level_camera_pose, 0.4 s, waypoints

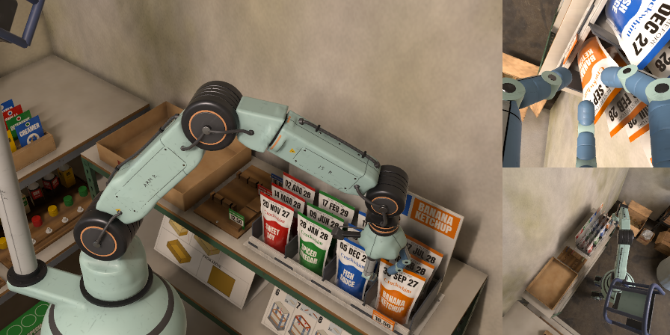R 272 946 786, 10 99 10, 63 -14 77, 33, tips 0 -24 147, 21 12 147, -21 12 147. Base. Camera 1146, 0 64 77, 100 1 0
R568737447510599510563486577033t500500500i500500500m500500500 B500500500

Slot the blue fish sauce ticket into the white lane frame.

R545721477506600507563491577032i500500501
